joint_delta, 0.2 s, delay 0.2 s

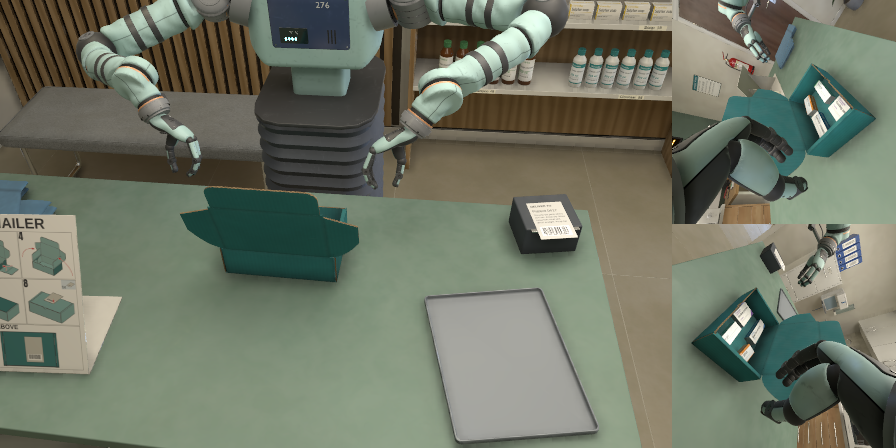R joints 38 67 -30 118 98 -65 -15, 463 -205 202, 35 -1 -94, 26 96 9, 30, tips 13 18 105, 18 61 105, 4 61 106. L joints 70 84 -74 119 103 -35 -25, 463 214 202, 35 1 -94, -26 96 -9, 30, tips 13 -18 105, 18 -60 106, 4 -60 106. Torso joints 322. Base. Camera 1439 299 967, -73 -14 -67, -15 99 -4

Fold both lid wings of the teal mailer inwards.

R514482500458557492417503t500497500i500502501m500502500 L493477518455599476381502t500500500i500498500m500499500 B500500500
